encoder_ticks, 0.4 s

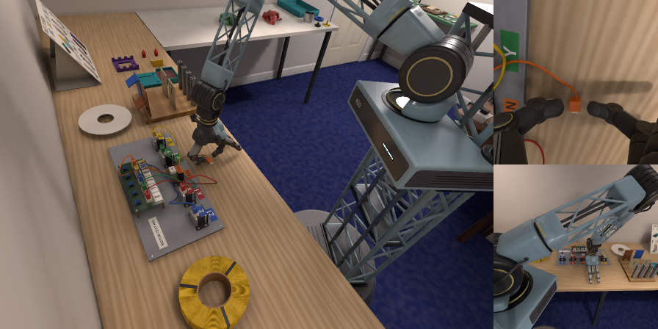R joints 44 66 36 112 101 -34 13, 604 -145 17, -2 -1 -100, -81 -59 2, 32, tips 0 -29 158, 30 125 156, 0 26 160, -30 124 157. Torso joints 665. Base. Camera 601 589 762, -14 -68 -72, -99 7 12
2553,2797,2453,3327,3203,1662,2195,32,0,-29,158,30,125,156,0,26,160,-30,124,157,665,0,0,2048

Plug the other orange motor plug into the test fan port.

2543,2814,2439,3317,3178,1672,2198,32,0,-29,158,30,125,156,0,27,160,-30,125,157,665,0,0,2048
